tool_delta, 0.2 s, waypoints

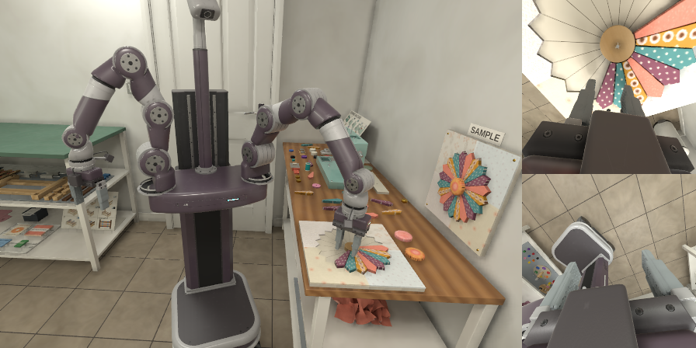R -547 448 797, 0 100 0, -96 0 29, 94. L 280 520 688, 0 100 0, 80 0 -60, 40. Base. Camera 576, 1 38 92, 100 -3 0

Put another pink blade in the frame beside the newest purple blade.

R500500500500500500500 L533502488500500494500 B500500500
